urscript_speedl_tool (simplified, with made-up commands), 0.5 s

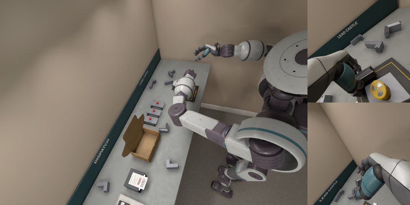R 221 839 1125, -84 54 6, 7 1 100, 54, tips 21 21 153, 33 95 155, 9 96 155. L 51 1143 1031, 3 100 -6, 93 -5 -35, 19, tips 22 -38 153, 34 -77 154, 10 -77 155. Base. Camera 1204, -13 77 62, 99 17 0

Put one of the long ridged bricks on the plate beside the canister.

right: speedl(in_tool([0.000, 0.000, 0.000, 0.00, 0.00, 0.00]), a=5)
right: rq_move(139)
right: set_thumb([0.000, 0.000, 0.000])
right: set_index([0.000, 0.000, 0.000])
right: set_middle([0.000, 0.000, 0.000])
left: speedl(in_tool([0.016, 0.015, 0.020, 0.00, -0.01, 0.00]), a=5)
left: rq_move(246)
left: set_thumb([0.000, 0.000, 0.000])
left: set_index([0.000, 0.000, 0.000])
left: set_middle([0.000, 0.000, 0.000])
set_base([0.000, 0.000, 0.000])
